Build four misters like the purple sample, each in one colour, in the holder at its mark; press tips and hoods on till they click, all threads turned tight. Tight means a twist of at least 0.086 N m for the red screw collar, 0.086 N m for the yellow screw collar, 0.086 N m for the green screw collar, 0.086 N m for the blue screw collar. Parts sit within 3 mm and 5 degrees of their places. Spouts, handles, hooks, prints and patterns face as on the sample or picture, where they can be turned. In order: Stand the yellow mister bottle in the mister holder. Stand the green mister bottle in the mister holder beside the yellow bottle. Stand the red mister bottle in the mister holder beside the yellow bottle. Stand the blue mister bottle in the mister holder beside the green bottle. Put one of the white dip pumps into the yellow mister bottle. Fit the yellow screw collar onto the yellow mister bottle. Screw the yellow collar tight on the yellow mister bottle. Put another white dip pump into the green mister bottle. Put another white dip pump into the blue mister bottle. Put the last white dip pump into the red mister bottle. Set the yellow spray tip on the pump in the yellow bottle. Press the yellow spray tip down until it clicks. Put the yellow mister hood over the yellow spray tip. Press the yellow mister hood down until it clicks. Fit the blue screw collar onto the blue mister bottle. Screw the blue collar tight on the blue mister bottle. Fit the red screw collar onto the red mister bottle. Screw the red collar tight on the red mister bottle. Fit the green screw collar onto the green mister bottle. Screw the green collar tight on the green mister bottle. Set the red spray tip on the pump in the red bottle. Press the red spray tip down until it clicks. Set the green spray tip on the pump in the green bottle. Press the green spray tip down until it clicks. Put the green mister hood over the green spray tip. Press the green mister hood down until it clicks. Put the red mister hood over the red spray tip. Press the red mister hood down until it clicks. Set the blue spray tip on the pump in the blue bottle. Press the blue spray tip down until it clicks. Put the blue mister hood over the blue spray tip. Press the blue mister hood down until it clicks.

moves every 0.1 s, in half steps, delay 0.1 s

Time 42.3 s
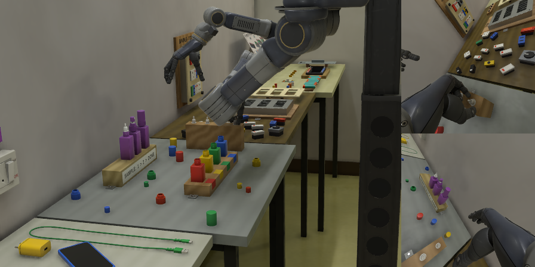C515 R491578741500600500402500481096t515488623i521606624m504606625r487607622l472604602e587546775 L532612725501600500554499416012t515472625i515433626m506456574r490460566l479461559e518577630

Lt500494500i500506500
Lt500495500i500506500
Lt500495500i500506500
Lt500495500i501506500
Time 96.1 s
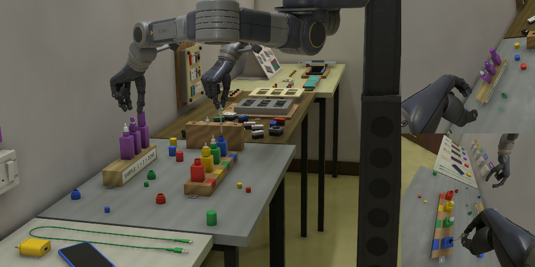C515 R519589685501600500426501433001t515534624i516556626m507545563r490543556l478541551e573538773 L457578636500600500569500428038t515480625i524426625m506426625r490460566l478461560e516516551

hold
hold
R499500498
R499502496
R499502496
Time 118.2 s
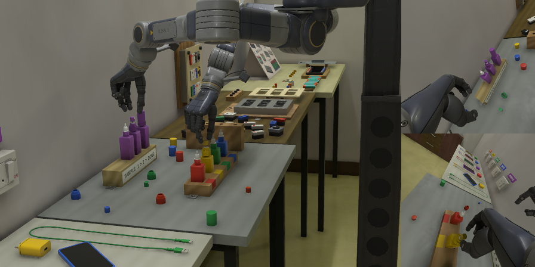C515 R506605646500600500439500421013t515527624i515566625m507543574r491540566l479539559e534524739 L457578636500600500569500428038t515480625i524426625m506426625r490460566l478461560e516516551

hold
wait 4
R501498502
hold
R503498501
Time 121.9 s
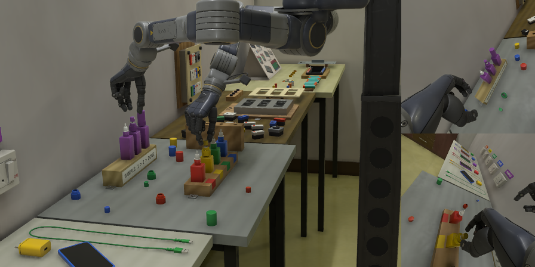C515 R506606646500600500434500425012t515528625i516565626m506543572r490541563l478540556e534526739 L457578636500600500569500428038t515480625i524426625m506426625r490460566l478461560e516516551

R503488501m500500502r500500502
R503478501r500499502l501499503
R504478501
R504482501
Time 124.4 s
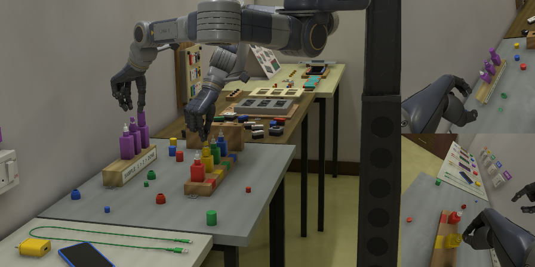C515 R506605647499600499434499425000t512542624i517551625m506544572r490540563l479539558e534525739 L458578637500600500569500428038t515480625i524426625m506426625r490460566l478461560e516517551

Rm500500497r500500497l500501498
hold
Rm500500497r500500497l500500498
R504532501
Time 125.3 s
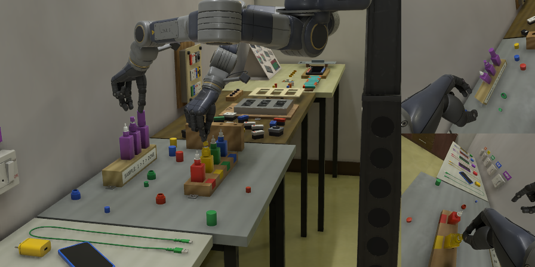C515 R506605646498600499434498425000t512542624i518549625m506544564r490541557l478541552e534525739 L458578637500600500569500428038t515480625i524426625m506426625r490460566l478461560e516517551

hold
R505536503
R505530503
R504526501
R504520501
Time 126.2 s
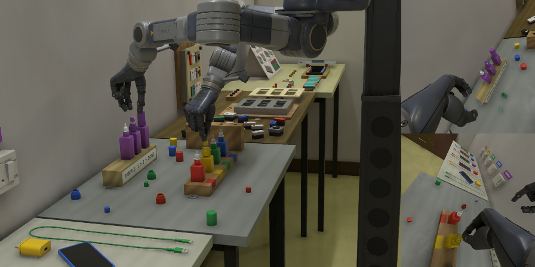C515 R505604646500600500434500425000t512542624i518549625m506545563r490542556l478542550e534525739 L457578636500600500569500428038t515480625i524426625m506426625r490460566l478461560e516517551

R504494501
R504490501
R504486501t505514495i501488495e501486497
R503488501t506516494i502486494r500500501l500499501
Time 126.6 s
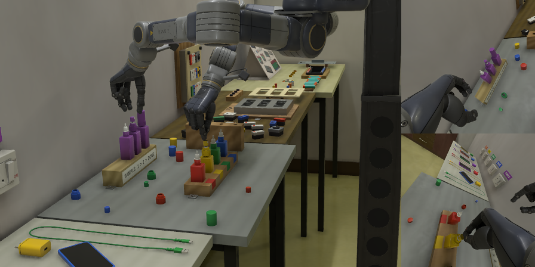C515 R506603646500600500434500425000t511543624i518549625m506545563r490543556l478542550e535524739 L457578636500600500569500428038t515480625i524426625m506426625r490460566l478461560e516517551

R503492501t506518493i503484493
Rt505519493i503482492
Rm500500501
hold
Rt505514495i501486494m500501499r500501499l501501499
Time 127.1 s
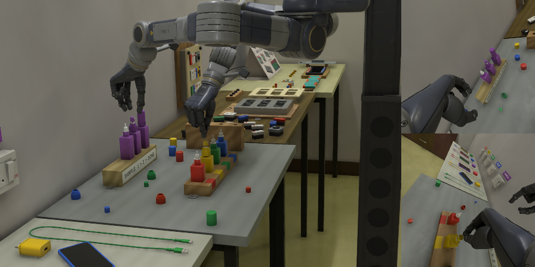C515 R506602646500600500434500425000t511544624i519550625m506545564r490543557l478541551e535522739 L457578636500600500569500428038t515480625i524426625m506426625r490460566l478461560e516517551

Rt504506498i500494498m500501497r500501498l500501498
Rt503502499i499498499m501500500r499500500l501500500
Rt503502499m500499504r500498503l501499503
Rt502502499i500499500m500498506r500498505l501498505
Rt502501499i500503501m500499507r500498506l501498505
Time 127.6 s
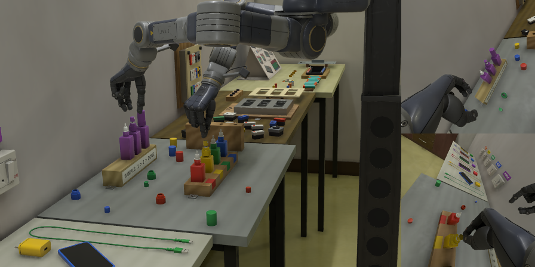C515 R506602647500600500434500425000t512540625i518550625m507545564r490542557l478541551e535522739 L457578636500600500569500428038t515480625i524426625m506426625r490460566l478461560e516517551

Rm500499506r500499505l500499505
Rt502506498i500497499m500500504
R502492506t502503499i501498499 Le495492504
R499476515t501493500i499508501m500500501r500500502l501500501
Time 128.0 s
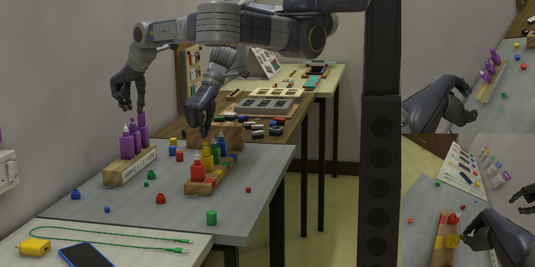C515 R506602646500600500434500425000t513541624i518552626m506543572r490540563l478540558e535522739 L457578636500600500569500428038t515480625i524426625m506426625r490460566l478461560e516517551

R491470538t501482500i498520501m500500502
R483472571500502500500t501480500i498526501r500500502l500500501e539468550
R477476591t501486500i499516499e552466563
R473486601500504500500i499507499e553480561
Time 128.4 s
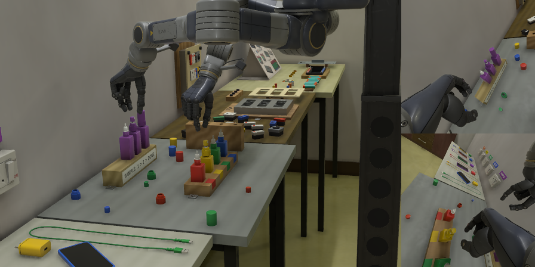C515 R503596655500600500433500425015t514526624i516567627m506543574r490540565l479540559e540516746 L457578636500600500569500428038t515480625i524426625m506426625r490460566l478461560e516516551

R472494603i499501499l501499501e555496560
R472500603500504500500i499500499e556512558
R472502603500504500500t500501500e554524552
R470506604i500499500e553532548
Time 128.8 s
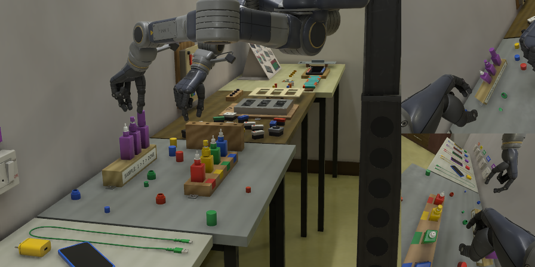C515 R497594677500600500431500427024t515519624i515574626m506543574r490540566l479539560e552514759 L457578636500600500569500428038t515480625i524426625m506426625r490460566l478461560e516516551

R470510604500502500500i500499500
R472512603500504500500
R472514603
R472518601503502501500e531544519
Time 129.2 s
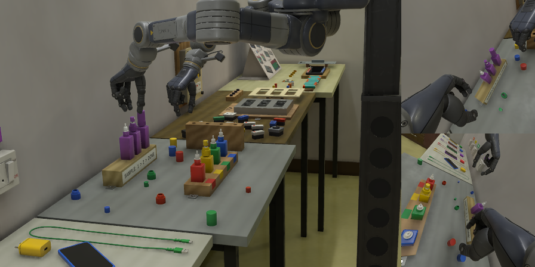C515 R490596700500600499429499429023t515520624i515573625m506543574r490540566l479539560e564523769 L457578636500600500569500428038t515480625i524426625m506426625r490460566l478461560e516516551

R472522601503504501500e520538510
R473528599500504500500e514540506
R474536595500504500500
R475544592
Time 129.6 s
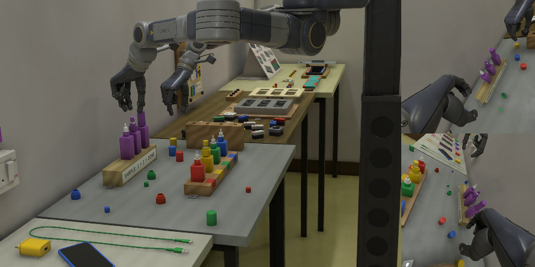C515 R483601722500600499428499431023t515520624i515573625m506543574r490540566l479539560e570532772 L457578636500600500569500428038t515480625i524426625m506426625r490460566l478461560e516516551

R480554576502502499500
R487566550e489544487
R493566525e487540485
R499560509e491538486
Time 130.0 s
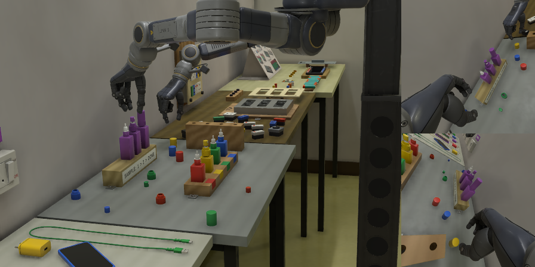C515 R478614739501600499426500432023t515520624i515573625m506543574r490540566l479539560e569543771 L457578637500600500569500428038t515480625i524426625m506426625r490460566l478461560e516516551

R500542500e492528488
R502518499e498510494
hold
hold
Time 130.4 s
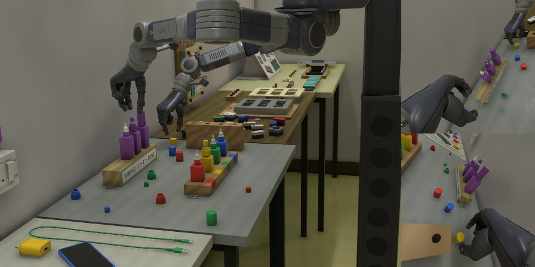C515 R478623740500600500426500432023t515520624i515573625m506543574r490540566l479539560e568549769 L457578636500600500569500428038t515480625i524426625m506426625r490460566l478461560e516516551

hold
R502500499
hold
R501506497
R501518496
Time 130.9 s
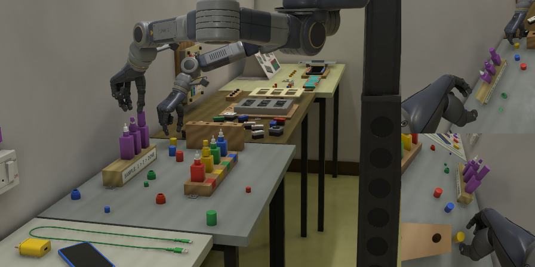C515 R478624740500600500426500432023t515520624i515573625m506543574r490540566l479539560e568549768 L457578636500600500569500428038t515480625i524426625m506426625r490460566l478461560e516516551

R501528496
R501530497501502502500
R502524499
R502518499
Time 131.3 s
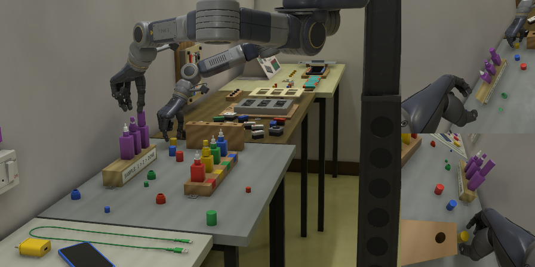C515 R478630740500600500426500433023t515520624i515573625m506543574r490540566l479539560e568553767 L457578636500600500569500428038t515480625i524426625m506426625r490460566l478461560e516516551

R502510499
hold
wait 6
R501498497
hold
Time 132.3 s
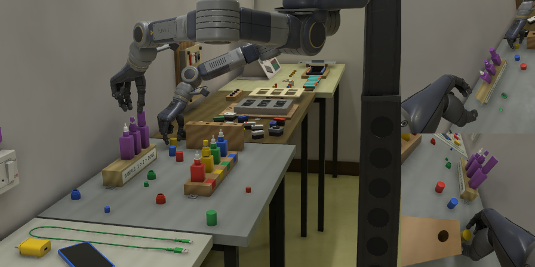C515 R478631740500600500426500433023t515520624i515573625m506543574r490540566l479539560e568554766 L457578636500600500569500428038t515480625i524426625m506426625r490460566l478461560e516516551

hold
hold
R502500499t501507500i500492500
R502502499t500511500i500488500
Rt500508500i500492500
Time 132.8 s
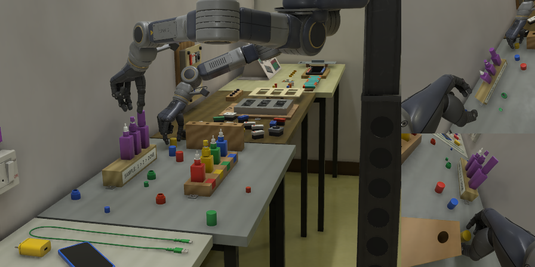C515 R478632739500600500426500433017t515524624i515569626m506543574r490540566l479539560e568555766 L457578636500600500569500428038t515480625i524426625m506426625r490460566l478461560e516516551

Ri500495499r500500499l500500499
Rt501507498i501492497m500500497r500500497l500500498
R502494499t501510497i502490496l501500497
R501474497i502491497m500500497r500500497
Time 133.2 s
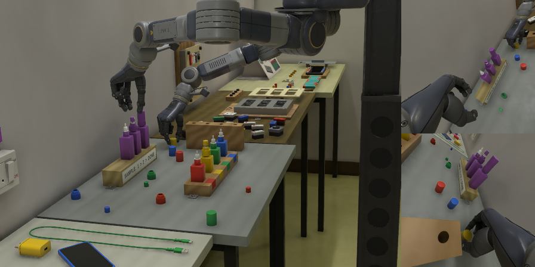C515 R478632739500600500426500433011t515528624i515564625m507543572r490540564l479539558e568554766 L457578636500600500569500428038t515480625i524426625m506426625r490460566l478461560e516516551

R500448494t501512497i502490497m500500497r500500497l501501497e497464511
R498424475500506500500i501490498m500500497r500500497e495442516
R497412453500510500500m500500497r500500497l500500498e492432515
R501416430500512500500t501510497i501489497m500500497r500500497l500500498
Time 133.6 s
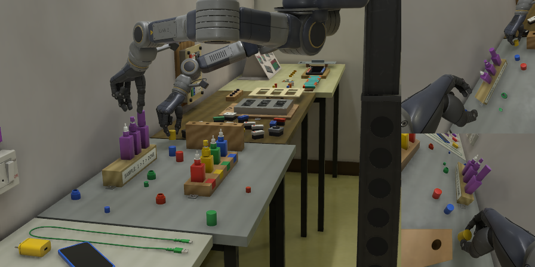C515 R477619736500600500424500435010t515529624i516564625m507544568r490540561l479540555e568543770 L457578637500600500569500428038t515480625i524426625m506426625r490460566l478461560e516516551

R503426417500516500500
R508438407500516500500m500500497r500501498l500501498e470420491
R515446401497516499500e464414480
R520456399497518499500
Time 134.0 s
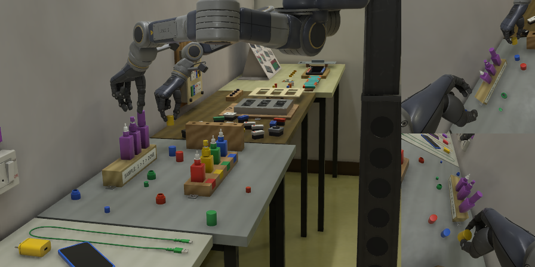C515 R477605720500600501418500443010t516529624i515564625m507544565r490540558l479540553e564530769 L457578636500600500569500428038t515480625i524426625m506426625r490460566l478461560e516516551

R526462397498518501500m500501498r500501499l500501499
R530466396498516501500
R534472395499516498500
R539478397499518498500t500511498r499501499l500501499e452464442
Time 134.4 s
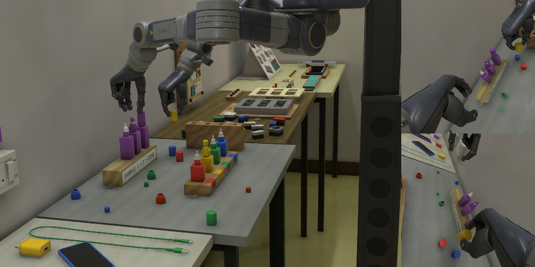C515 R482597697499600500412500453011t516529624i515564625m507544563r490542557l478541552e555511761 L457578636500600500569500428038t515480625i524426625m506426625r490460566l478461560e516516551

R543482398498518501500e456482449
R546486399498518501500e454500448
R548490401500518500500e449508441
R552494401499518498500e446514431
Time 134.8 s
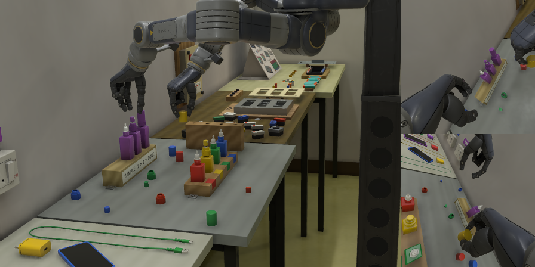C515 R491593675500600500407500464011t515529624i515564625m507545563r490542556l478542551e545506749 L457578636500600500569500428038t515480625i524426625m506426625r490460566l478461560e516516551

R555500403499516498500e447520425
R555508409498514501500e451522419
R551518423500510500500e460522420
R535526453
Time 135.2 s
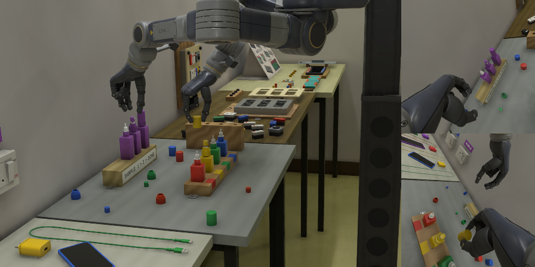C515 R502593653500600500403500476011t515529624i515564625m507545563r490542556l478542551e534509732 L457578636500600500569500428038t515480625i524426625m506426625r490460566l478461560e516516551

R519530479500502500500
R507520496
hold
hold
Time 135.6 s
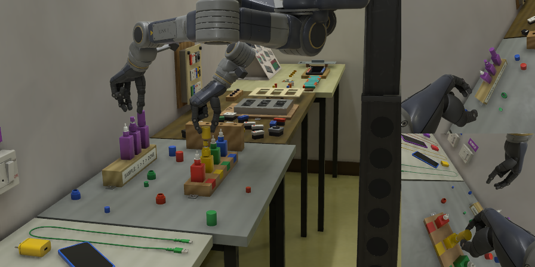C515 R507599646500600500402500478011t515529624i515564625m507545563r490542556l478542551e530514724 L457578636500600500569500428038t515480625i524426625m506426625r490460566l478461560e516516551

hold
hold
R500514500
R501528502
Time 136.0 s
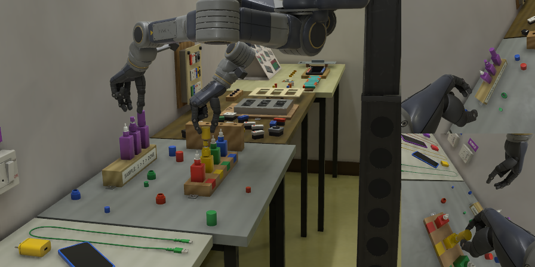C515 R507599646500600500402500478011t515529624i515564625m507545563r490542556l478542551e529515724 L457578636500600500569500428038t515480625i524426625m506426625r490460566l478461560e516516551

R501532502e495520491
R503528501
R503522501
R503514501
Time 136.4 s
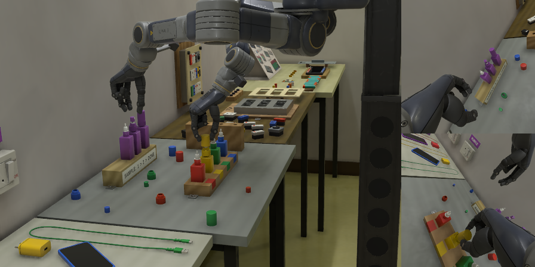C515 R507606647501600500402501478011t515529624i515564625m507545563r490542556l478542551e528519723 L457578636500600500569500428038t515480625i524426625m506426625r490460566l478461560e516516551

R503506501
hold
R503500501
hold
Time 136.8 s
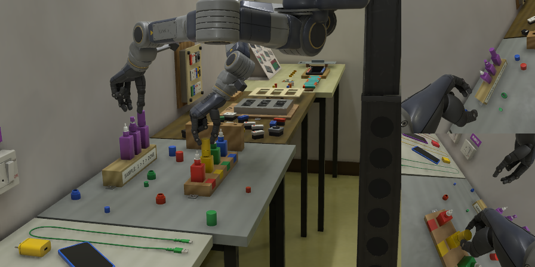C515 R507607647500600500402500478011t515529624i515564625m507545563r490542556l478542551e528520723 L457578636500600500569500428038t515480625i524426625m506426625r490460566l478461560e516516551

hold
hold
hold
R503500503
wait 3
Rt501506499i501495499
R503494501t500499500i500499500
R503482501t500498500i500501500
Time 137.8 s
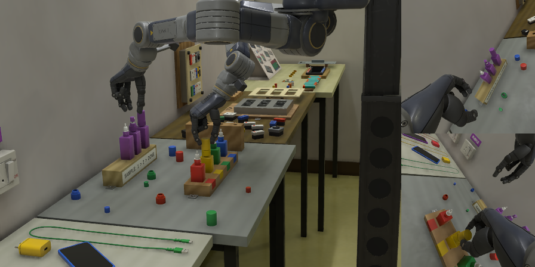C515 R507607647500600500402500478011t515529624i515564625m507545563r490542556l478542551e528520723 L457578636500600500569500428038t515480625i524426625m506426625r490460566l478461560e516516551

R503472501t500497500i500503500
R503470501t500497500i500504500e504478501
R503478501501500502500t500496500i500505500m500499503r500499502l500499501
R502488499m500499506r501497503l501497503
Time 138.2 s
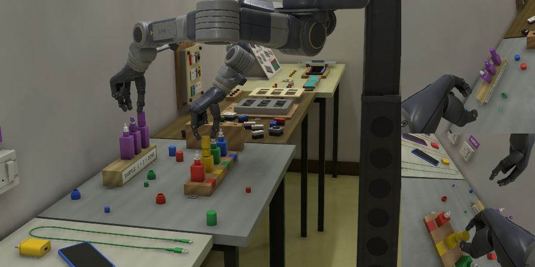C515 R507602647500600500402500478016t515525625i515567625m507545563r490542556l478542551e529517724 L457578636500600500569500428038t515480625i524426625m506426625r490460566l478461560e516516551

Rm500500507r500499506l500499504
R503498501i500501500m500500506r500499504l500499503
Rm499500505r500500503l500501504
Rm499500504r500500502l501499504
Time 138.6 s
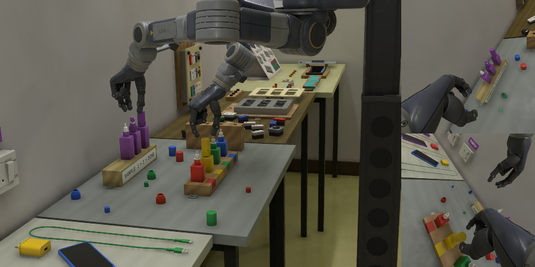C515 R507601647500600501402500478020t515522624i515571625m507544570r490540561l478540555e529516724 L457578636500600500569500428038t515480625i524426625m506426625r490460566l478461560e516516551

Rr500500502
Rt500505500i500496500r500500503l501499502
R503500501i500495500
Rt500505500i500495500
